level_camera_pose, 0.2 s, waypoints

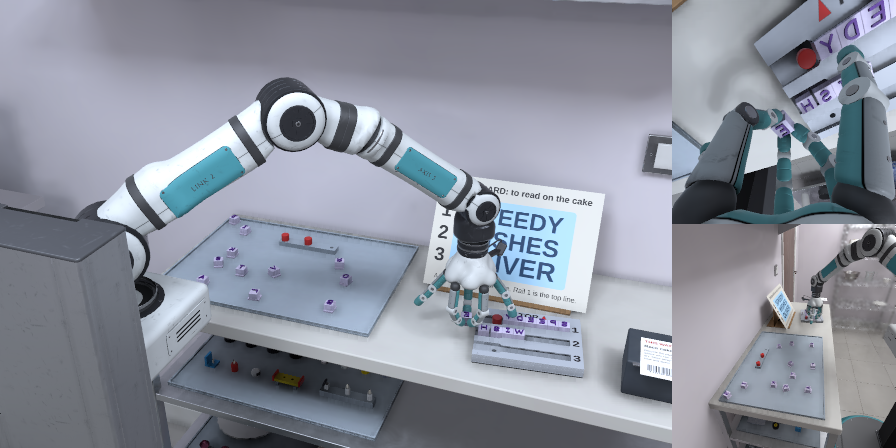R 249 804 1179, -1 100 0, -19 0 -98, 18, tips 0 -17 146, 90 -30 145, 10 14 146, -10 14 146, -100 -33 140. Base. Camera 860, -1 45 89, 100 2 0
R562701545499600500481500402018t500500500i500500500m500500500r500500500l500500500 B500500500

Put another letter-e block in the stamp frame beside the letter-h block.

R563704544500600499472499404004t500512493m497489494r503489494l499500500
